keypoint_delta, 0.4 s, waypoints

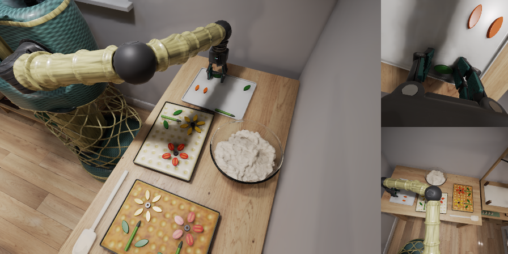R 102 778 831, -3 100 -8, -94 0 35, 56. Camera 802, -3 83 56, 100 4 0

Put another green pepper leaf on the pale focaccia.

R500498500488500504513500495
